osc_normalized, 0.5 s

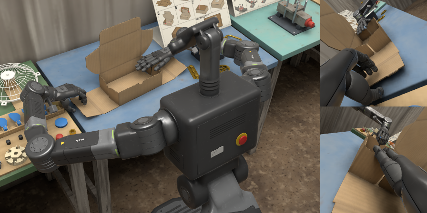R 543 -122 7, -15 48 -86, -2 87 49, 30, tips 55 104 75, 27 143 97, 4 154 102, -18 145 98, -40 122 86. L 521 263 29, 3 -34 -94, -9 93 -35, 36, tips 15 -21 124, 21 -72 125, 4 -73 125, -12 -72 122, -28 -75 110. Base. Camera -655 684 1211, 59 -41 -69, -55 -84 3

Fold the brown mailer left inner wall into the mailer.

[-0.003, -0.002, 0.004, 0.000, 0.000, 0.000, 0.38, 0.003, -0.002, -0.008, 0.000, 0.000, 0.000, 0.000, 0.000, 0.000, 0.000, 0.000, 0.000, 0.001, 0.005, -0.007, 0.010, -0.113, -0.013, 0.000, 0.000, 0.000, 0.25, 0.000, 0.000, 0.000, 0.000, 0.000, 0.000, 0.000, 0.000, 0.000, 0.000, 0.000, 0.000, 0.000, 0.000, 0.000, 0.000, 0.000, 0.000]
